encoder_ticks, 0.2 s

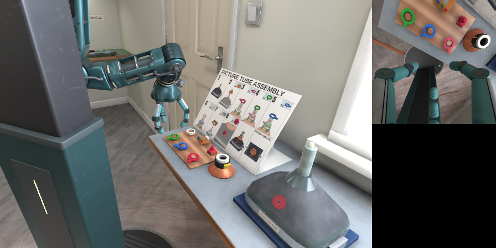R joints 60 -17 121 39 -112 81, 221 -130 168, 1 -6 -100, -64 -77 3, 74, tips 0 -46 152, 39 23 153, -39 23 153. Torso joints 811. Base. Camera -406 -444 523, 83 33 -45, 37 -93 0
2735,1857,3427,2495,774,2973,74,0,-46,152,39,23,153,-39,23,153,811,0,0,2048

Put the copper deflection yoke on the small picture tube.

2737,1856,3428,2494,772,2971,74,0,-45,152,40,23,153,-40,23,153,811,1,0,2047
